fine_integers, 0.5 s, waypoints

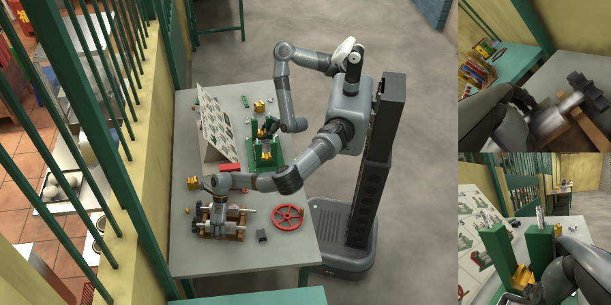R 437 -73 84, 66 25 -71, 37 -93 1, 25, tips 16 27 123, 25 66 124, 6 70 125, -14 43 56. L 510 511 45, 1 -1 -100, 15 -99 1, 70, tips 17 -4 123, 27 -90 125, 6 -90 124, -16 -90 121. Base. Camera 53 1380 1547, 26 -63 -73, -95 -29 -9
43673,-7256,8363,-27404,-5311,-11323,2472,1622,2672,12319,2529,6616,12357,560,6971,12470,-1359,4322,5636,51017,51117,4463,31267,2347,87,6979,1669,-353,12324,2747,-8960,12472,560,-9003,12439,-1646,-9020,12140,0,0,0

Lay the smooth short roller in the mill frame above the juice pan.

43366,-7324,8146,-27482,-5227,-11206,1150,1720,3264,12170,2529,6367,12308,560,6674,12374,-1342,4260,5662,50962,51042,4338,31270,2335,109,5802,1669,-1053,12324,2745,-8432,12471,560,-8476,12440,-1644,-8597,12140,3,0,3
